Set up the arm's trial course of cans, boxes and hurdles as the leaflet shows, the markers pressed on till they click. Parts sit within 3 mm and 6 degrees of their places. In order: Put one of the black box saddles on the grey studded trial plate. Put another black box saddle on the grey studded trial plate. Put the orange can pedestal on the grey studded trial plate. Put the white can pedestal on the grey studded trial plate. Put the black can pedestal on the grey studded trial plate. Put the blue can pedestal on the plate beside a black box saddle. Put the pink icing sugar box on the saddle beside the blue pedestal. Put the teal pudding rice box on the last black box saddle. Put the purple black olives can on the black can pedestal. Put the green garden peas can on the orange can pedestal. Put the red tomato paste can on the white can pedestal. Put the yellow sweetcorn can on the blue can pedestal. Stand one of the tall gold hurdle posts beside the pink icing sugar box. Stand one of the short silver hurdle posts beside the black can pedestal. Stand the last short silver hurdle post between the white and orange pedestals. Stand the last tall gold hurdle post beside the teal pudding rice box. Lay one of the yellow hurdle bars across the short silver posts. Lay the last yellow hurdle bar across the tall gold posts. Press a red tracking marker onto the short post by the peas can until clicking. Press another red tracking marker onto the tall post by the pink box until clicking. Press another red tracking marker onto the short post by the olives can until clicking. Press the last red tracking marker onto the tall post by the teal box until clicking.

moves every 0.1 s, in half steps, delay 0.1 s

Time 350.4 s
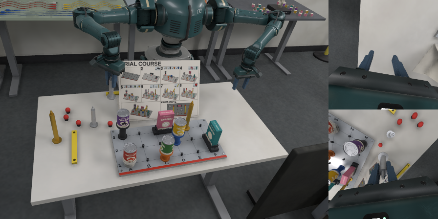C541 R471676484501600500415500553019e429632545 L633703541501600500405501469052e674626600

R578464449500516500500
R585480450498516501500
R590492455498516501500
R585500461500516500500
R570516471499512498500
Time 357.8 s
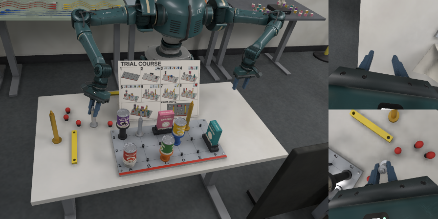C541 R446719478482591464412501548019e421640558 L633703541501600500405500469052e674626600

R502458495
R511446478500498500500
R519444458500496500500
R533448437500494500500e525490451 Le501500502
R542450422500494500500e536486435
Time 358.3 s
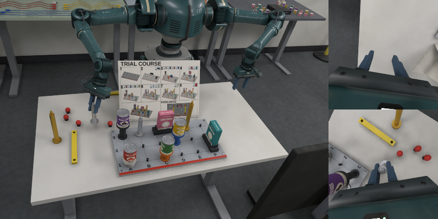C541 R449707472483592464411501546019e423638554 L633703541501600500405500469052e674626600

R551450419498492501500e545490430
R555454423500492500500e549492435
R560450426500492500500e554486437
R564450430498492501500
R569450435498492501500
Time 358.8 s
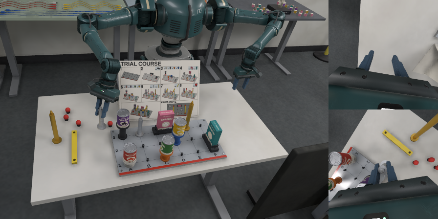C541 R464694451485592463408501539019e437635535 L633703541501600500405501469052e674626600

R573450440498492501500
R579452446500490500500
R585458450500490500500
R590474455498492501500
R596488461498492501500
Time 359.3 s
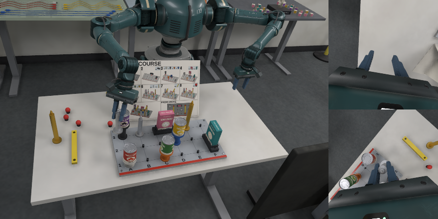C541 R485682436488592462405501531019e457631521 L633703541501600500405501469052e674626600

R599498468500490500500
R595502474500492500500
R579514483498494501500
R558530489498496501500
R536556494500496500500
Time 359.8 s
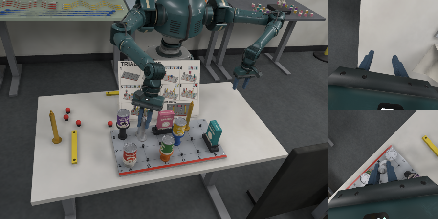C541 R509684429491592461403501525019e477633515 L633703541501600500405500469052e674626600

R523580497
R514590498
R508588499
R504570500
R500550500
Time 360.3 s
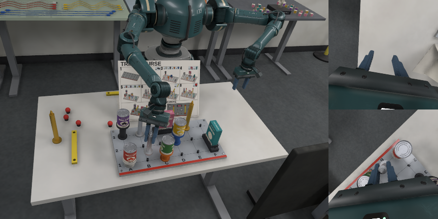C541 R514703428491592461403501524019e482642514 L633703541501600500405500469052e674626600

R498524501
R500508500
hold
hold
hold
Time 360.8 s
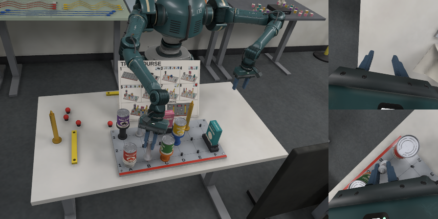C541 R514710428491592461403501524019e483646514 L633703541500600500405500469052e674626600

R501502502
R501506502499500498500
R500510500
R500510500
R500510500
R500508500
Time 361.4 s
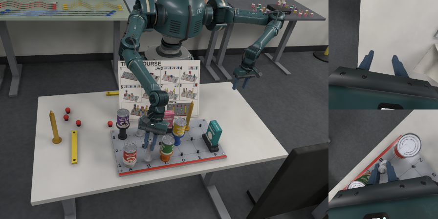C541 R514712428492592461403502524019e483647514 L633703541501600500405500469052e674626600

R500508500
R500508500
R500508500
R500508500
R500510500
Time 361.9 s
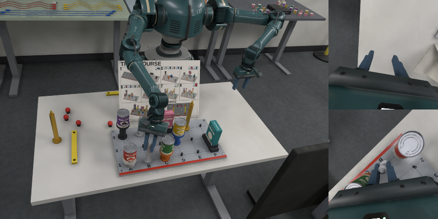C541 R514715428492592461403502524019e484648514 L633703541501600500405500469052e674626600

R500508500
R500504500
hold
hold
R500502500500500500513
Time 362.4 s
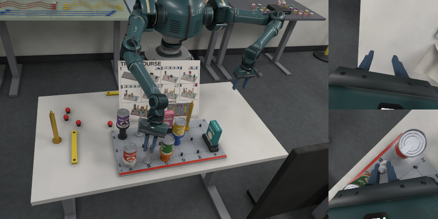C541 R514716428492592461403501524019e484649514 L633703541501600500405500469052e674626600

R500498500
R500478500
R500452500
R498428501
R496418502e481454497
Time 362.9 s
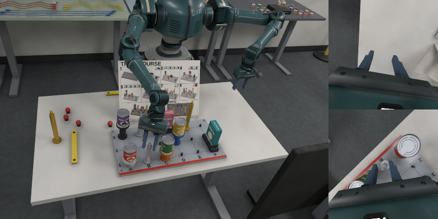C541 R514707428492592461403501523032e482644514 L633703541500600500405500469052e674626600

R484428502e473456502
R467446505500500500508
R440466512
R418478516
R404486520
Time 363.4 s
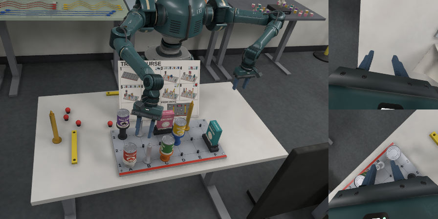C541 R502693431492591460403501524040e468636517 L633703541500600500405500469052e674626600

R400486519
R398486520
R396486521
R396486521
R396486521
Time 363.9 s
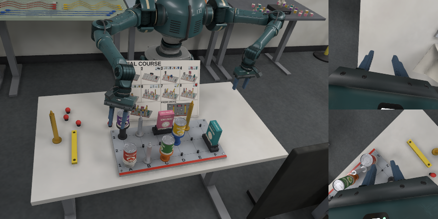C541 R474689436492591460403502523040e448635527 L633703541500600500405500469052e674626600

R398486520
R399486522
R399486522
R396486521
R396484521
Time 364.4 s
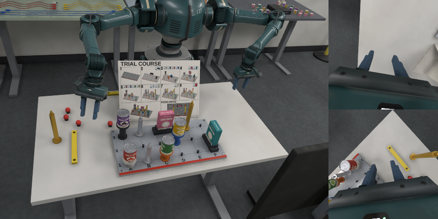C541 R446685442492591460403502523040e435635538 L633703541500600500405500469052e674626600

R396486521
R398486520
R400488519
R410492517
R426500515
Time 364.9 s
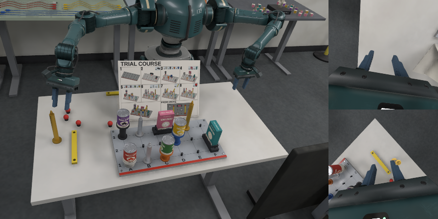C541 R421682447492591460403502523040e430635544 L633703541500600500405500469052e674626600

R450512510499500503500
R470524506
R486520503
hold
hold
